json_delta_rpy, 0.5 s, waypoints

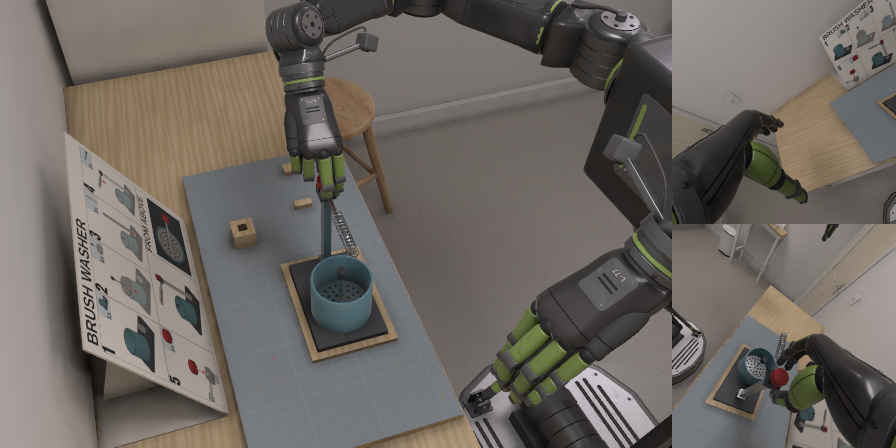R 490 -248 261, 0 4 -100, 14 99 4, 36, tips 15 21 124, 24 72 126, 6 72 125, -10 40 66, -22 39 59. L 422 197 401, 0 0 -100, -100 0 0, 96, tips 15 12 123, 21 -106 124, 4 -106 125, -13 -107 122, -28 -104 102. Camera 768 461 1010, -26 -61 -75, -93 38 0

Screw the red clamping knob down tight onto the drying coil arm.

{"right": {"position": {"x": -0.1, "y": 0.2, "z": 0.1}, "rotation": {"roll": -0.2, "pitch": -0.1, "yaw": 42.3}, "grip": 0.25, "thumb": {"thumb_x": 0.1, "thumb_y": 6.1, "thumb_z": 0.0}, "index": {"index_x": 0.0, "index_y": -7.5, "index_z": 0.1}, "middle": {"middle_x": 0.0, "middle_y": -6.2, "middle_z": 0.0}, "little": {"little_x": 0.9, "little_y": -0.8, "little_z": 0.5}}, "left": {"position": {"x": -0.1, "y": 0.5, "z": -0.1}}}
